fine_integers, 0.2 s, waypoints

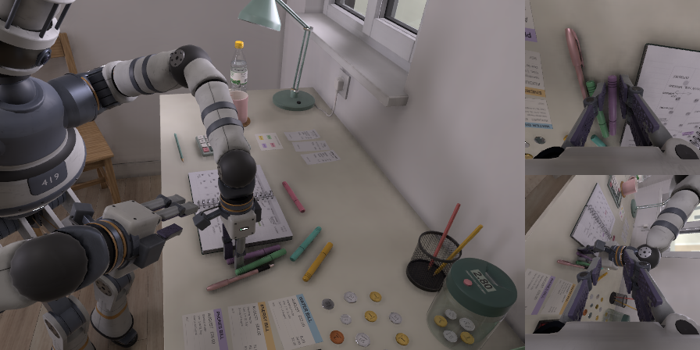R 512 -25 222, -13 88 -45, 10 47 88, 36. L 533 113 18, 0 0 -100, -82 58 0, 22. Camera 847 -333 635, -41 70 -59, 85 53 4
51242,-2491,22182,-331,-25478,-15430,3564,53349,11263,1818,14457,-27875,-9,2186

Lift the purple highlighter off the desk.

51203,-2503,22125,-328,-25473,-15427,3563,53339,11289,1695,14466,-27870,-12,0
